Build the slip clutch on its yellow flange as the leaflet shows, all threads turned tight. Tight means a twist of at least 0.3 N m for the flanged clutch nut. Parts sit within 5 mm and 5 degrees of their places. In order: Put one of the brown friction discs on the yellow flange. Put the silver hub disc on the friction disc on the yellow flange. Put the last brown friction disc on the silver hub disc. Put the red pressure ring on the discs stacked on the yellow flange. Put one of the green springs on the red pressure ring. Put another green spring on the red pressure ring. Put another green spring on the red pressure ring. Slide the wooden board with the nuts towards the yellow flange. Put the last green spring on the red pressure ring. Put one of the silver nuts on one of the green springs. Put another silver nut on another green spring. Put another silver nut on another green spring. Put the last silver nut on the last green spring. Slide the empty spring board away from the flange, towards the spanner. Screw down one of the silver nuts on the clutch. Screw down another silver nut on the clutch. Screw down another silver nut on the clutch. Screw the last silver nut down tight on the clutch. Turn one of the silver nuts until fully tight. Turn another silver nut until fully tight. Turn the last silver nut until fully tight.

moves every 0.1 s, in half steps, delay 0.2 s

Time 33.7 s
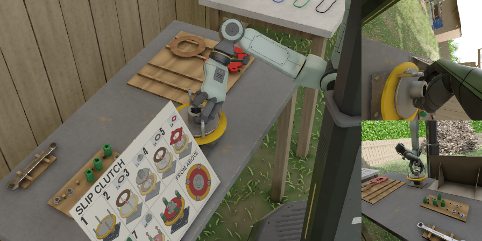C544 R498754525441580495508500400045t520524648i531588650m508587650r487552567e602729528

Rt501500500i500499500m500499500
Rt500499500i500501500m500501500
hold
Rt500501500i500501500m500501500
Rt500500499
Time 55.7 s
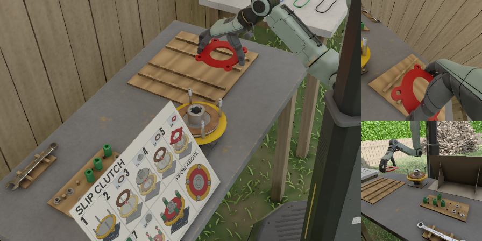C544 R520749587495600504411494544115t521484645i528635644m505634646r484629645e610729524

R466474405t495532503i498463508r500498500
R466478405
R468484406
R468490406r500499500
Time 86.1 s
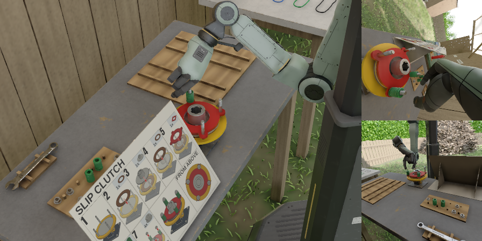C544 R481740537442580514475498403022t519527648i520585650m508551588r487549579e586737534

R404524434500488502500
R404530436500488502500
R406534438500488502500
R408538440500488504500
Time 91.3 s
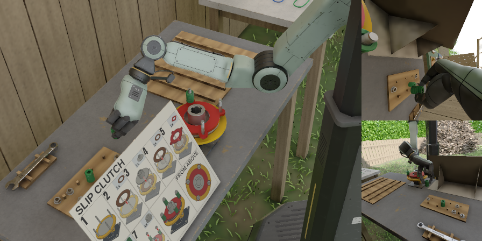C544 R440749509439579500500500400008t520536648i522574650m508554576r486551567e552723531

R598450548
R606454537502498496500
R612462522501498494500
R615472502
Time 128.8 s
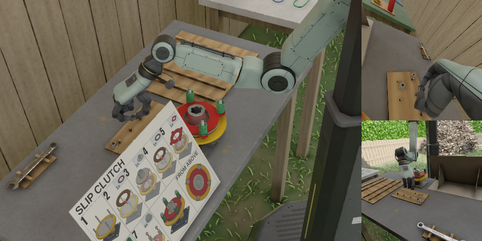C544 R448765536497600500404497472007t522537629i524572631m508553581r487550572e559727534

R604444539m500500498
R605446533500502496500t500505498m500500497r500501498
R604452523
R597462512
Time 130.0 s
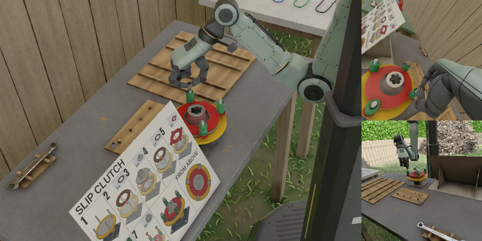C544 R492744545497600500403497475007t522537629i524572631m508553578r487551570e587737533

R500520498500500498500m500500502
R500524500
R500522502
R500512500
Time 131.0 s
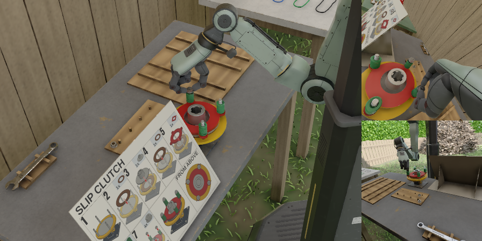C544 R492749545498600499403498475006t523537629i524572631m508553581r487550573e590738533

hold
R500498500t500498500i500501500
Ri500502500
R500498500t500497500i499504500
Rt500494500i499508499m500499504r500499503
Rt500495500m500499506r500499505
Rt500498500m500500506r500499506
R500492498t500501500i500502500m500500504
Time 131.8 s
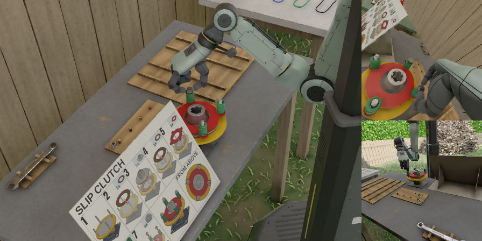C544 R492749545498600499403498475013t523533629i523576631m508553582r487549573e589738533

R498472498
R483462491r500500501
R452468476500502500500m500500501
R424486462
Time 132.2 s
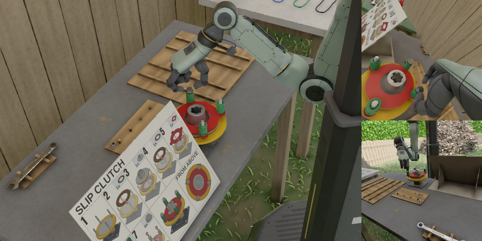C544 R492746545498600499403498475016t523531629i523581630m508552589r487548579e588737533

R408508454500504500500
R404530452500504502500
R410550454500504502500
R416566457
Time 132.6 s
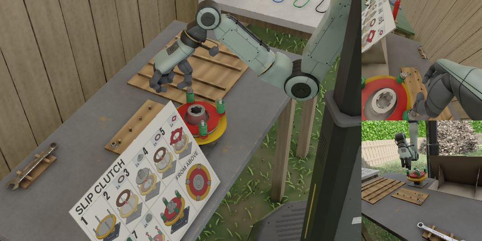C544 R477743538499600500403499477016t522531629i523581630m508552589r487548579e575734534

R422578461500502504500
R431584466500504504500
R441582471
R456570478
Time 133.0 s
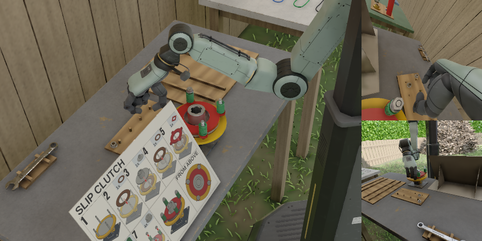C544 R457756528499600500402499479016t522531629i523581630m508552589r487548579e566731531

R477558486
R492538497498502504500
R498520500
hold
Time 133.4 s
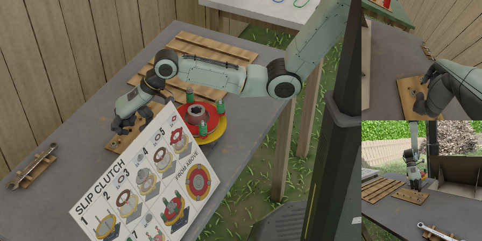C544 R447772523499600500402499481016t522531629i523581630m508552589r487548579e561729529

hold
hold
R500510500
R500522500502502500500
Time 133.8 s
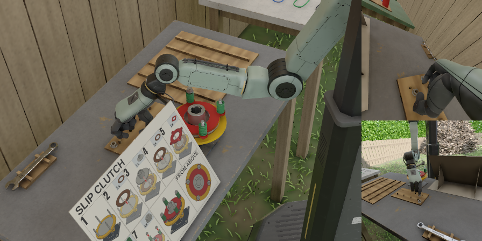C544 R447775523498600499402498481016t522531629i523581630m508552589r487548579e562729529

R500530500
R500534500500500500500
R500528500
R500520500t500502500i500499500
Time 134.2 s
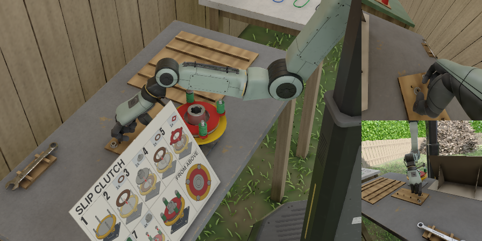C544 R447779523498600500402498482016t522531629i523581630m508552589r487548579e563729529

R502510500t500505500i501495501
hold
Ri500495500
Ri500495500
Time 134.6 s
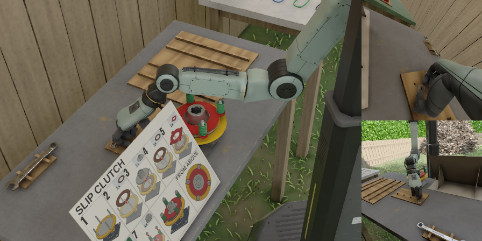C544 R447783523498600500402498482014t523533629i523580630m508552589r487548579e563729529

Ri500495500
Rt500502500i501495500
Rt500503500i501495500
Rt500499500i500499500
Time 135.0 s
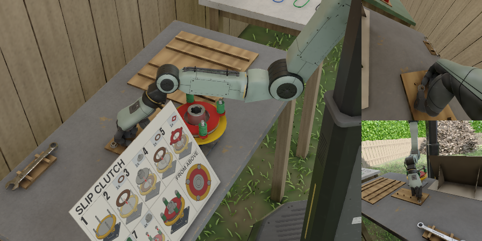C544 R447783523498600500402498482007t523537629i524574631m508552589r487548579e563729529

R500502500t500501498i500497498m500500499r500500499
Rt500503497i500496497m500500496r500500496
hold
Rm500500496r500500496
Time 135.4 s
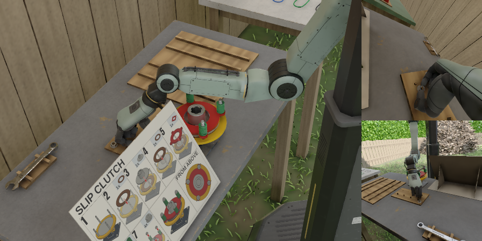C544 R447783523498600500402498482007t522536629i524572631m508552589r487548579e563729529

Rt500504499m500500496r500500497
Rm500500496r500500497
R500498500t500503499i501496499m500500496r500500497
R500482500m500500497r500501497
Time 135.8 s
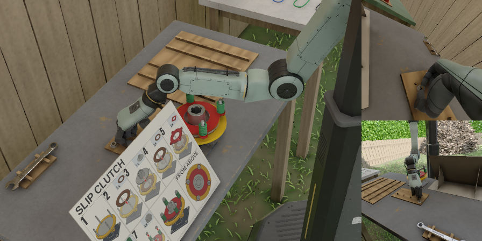C544 R447783523498600500402498482006t523537629i524572631m508552584r487549574e563729529

R500464500m500501497
R500454500r500502499
R504452500t500502499i500497499m500501500r500501500
R510448501m500500502r500500501
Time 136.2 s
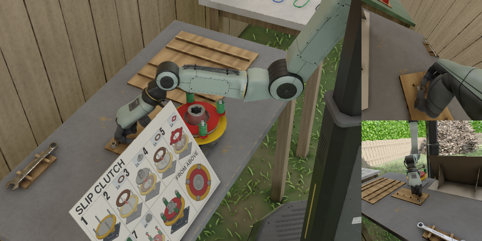C544 R447780523498600500402498482007t523537629i524572631m508552580r487549571e563729529

R518444504500502500500r500499502
R535428507m500499502
R549412510500504498500
R561404509500506498500t500503499i501496498
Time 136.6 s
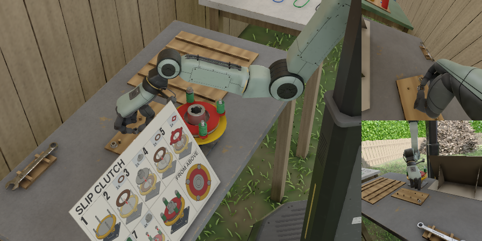C544 R449768524497600500402497483007t523537629i524572631m508553581r487550572e564730529

R571404504500506498500m500501499r500501499
R585424489500508498500t500504499i501495498
R600446473500510498500t500505498m500501498r500501498
R609476461500512498500m500500498
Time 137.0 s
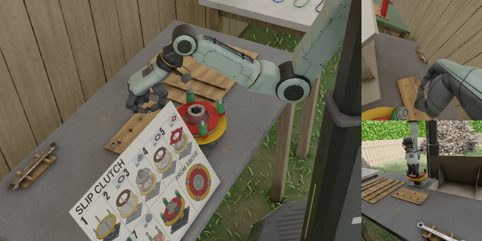C544 R462748525497600500401497486007t523537629i524572631m508552581r487550572e569732529

R610496452500512496500m500500498r500500498
R602510451500512496500i501495497
R588518454500510498500
R565518464500508498500
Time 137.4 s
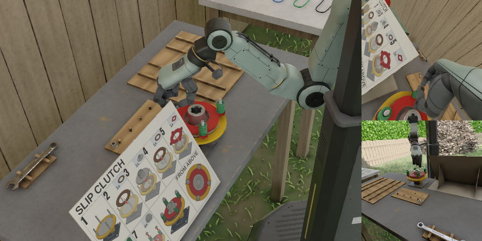C544 R485740517497600500400497495007t522536629i524571632m508553579r487550570e585737525

R544514474
R521508486500502498500
R506504495
Rt500504499
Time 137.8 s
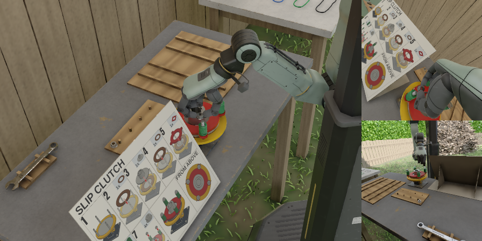C544 R500744508497600501400497501007t522536629i524571631m508553578r487550569e600739525

Rt500503499i500496498m500500501r500500501
R500502500m500500502r500500502
R502510500498500498500m500500503
R502520500r500499502
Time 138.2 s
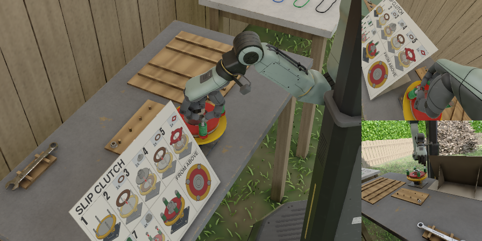C544 R501744508497600501400497502007t522536629i524571631m508553578r487550570e600739525

R500524500
R500520500
R500512500
Ri501496498
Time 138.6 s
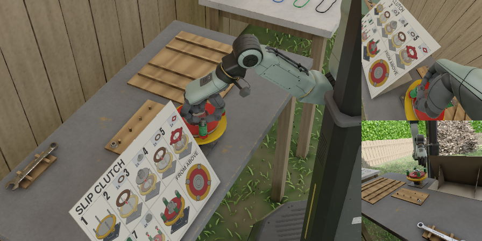C544 R501748508498600500400498502006t522537629i524571631m508553581r487550572e602739525

Rt501503499r500501500
Rm500500499r500501499
Rt500503499i500497498
R502498500t500501500i500499500r500499500
Rt500499500i500501500m500500501
R500496500m500500501
Rt500498500i500501500
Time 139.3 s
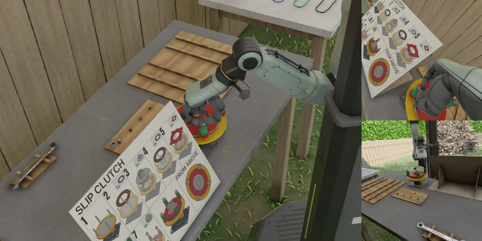C544 R501749508498600500400498502006t522537629i524572631m508553580r487550572e603739525

Rt500498500i500501500
Rt500496500i499504500m500500501r500500501
Rt500494500i499508499m500499504r500499504
Rt500496500m500499506r500499506
Rt500499500m500500506
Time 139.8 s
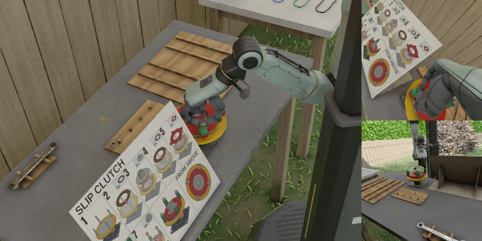C544 R501749508498600500400498502010t522534629i524574631m508553581r487549572e603739525

R500490500i500502500m500500504r500500504
R496468500
R474456506500504500500m500500501
R435466514500508500500m500500501
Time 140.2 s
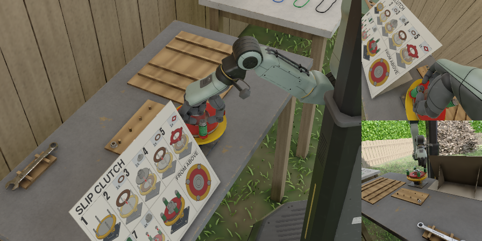C544 R501748508498600500400498502016t522531629i523581630m508553588r487548578e602739525

R399482519500512500500
R381492522500516500500
R374500525502516500500
R374510525502516502500
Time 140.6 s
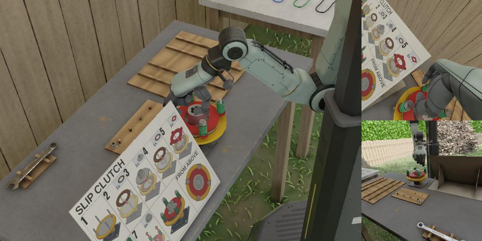C544 R488741511498600499400498507016t522532629i523581630m508552589r487548579e586737523

R378520525500516502500
R385534522500514502500
R393548521502514504500
R409566518500512504500
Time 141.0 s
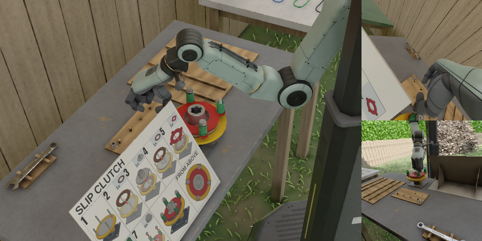C544 R461743516500600500402500519016t522532629i523581630m508552590r487548579e565730522

R423578515500510504500
R433584514500508504500
R441584511500508504500
R458576508
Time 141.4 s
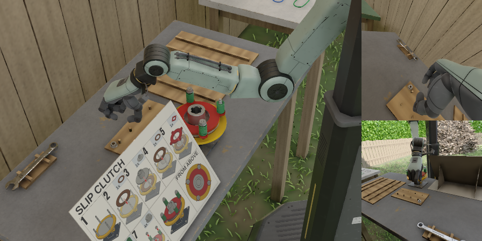C544 R440756521500600500404500528016t522532629i523581630m508552590r487548579e553724522

R478562504502504504500
R494540501
hold
R502504500
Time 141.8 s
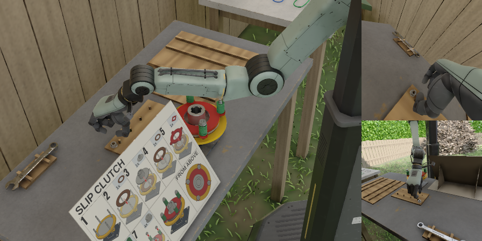C544 R430772523499600501405499532016t522532629i523581630m508552590r487548579e546719522

hold
hold
hold
R502512498498502500500
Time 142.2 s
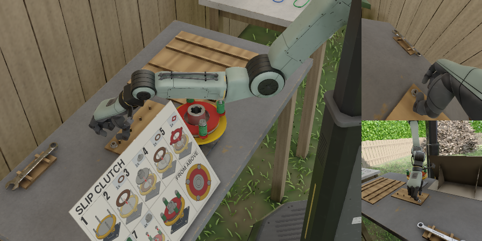C544 R430774523498600501406498533016t522531629i523581630m508552590r487548579e547720522

R502524498
R502530498
R500532498
R500528500
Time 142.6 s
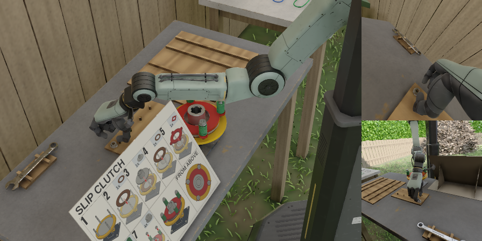C544 R430777523498600500406498533016t522531629i523581630m508552590r487548579e547720522

R500520500t500502500i500498500
R502510500t500505500i500495500
hold
Ri501495500
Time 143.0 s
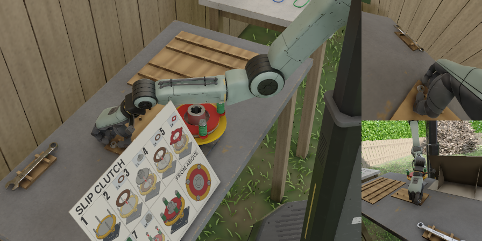C544 R430783522498600500406498533016t522532629i523581630m508552590r487548579e547720522

Ri501495500
Rt500501500i501495500
Rt500502500i500495500
Rt500503500i500495500
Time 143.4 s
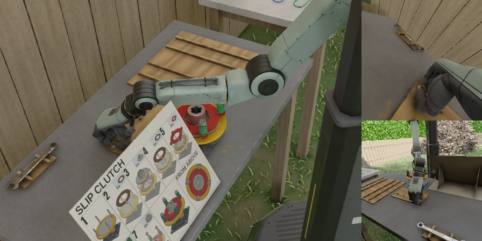C544 R430783522498600500406498533008t522536629i524575630m508552590r487548579e547720522

Rt500500499i500499499
R500502500t500502498i500497498m500500497r500501497
Ri501497498m500499496r500500496
Rt501504498i501496498
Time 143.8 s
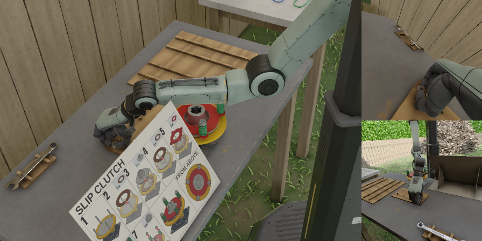C544 R430783522498600500406498534007t522537630i524572631m508552590r487548579e547720522

Rm500500496r500500497
Rm500500496r500500497
Rt499504499m500500496r500500497
R500498500m500500496r500500497
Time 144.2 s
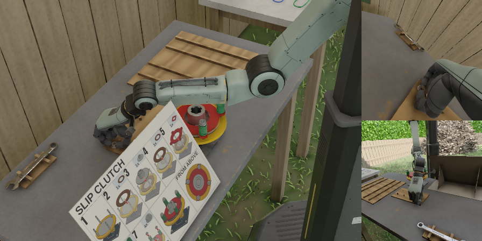C544 R430783522498600500406498534006t523536629i524572630m508552585r487548575e547720522

R500482500
R500462500t500504498m500501497r500501498
R502452502
R508452503
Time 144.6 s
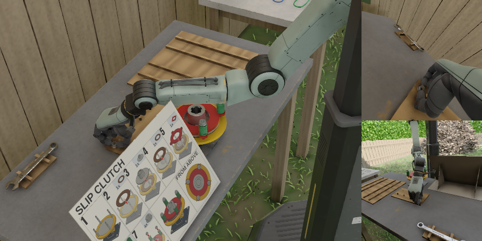C544 R430782522498600500406498534007t522536629i524572630m508552580r487549572e547720522

R521450508500496500500m500501499r500501498
R535446513500492500500
R552442520500490500500
R562438525500488500500
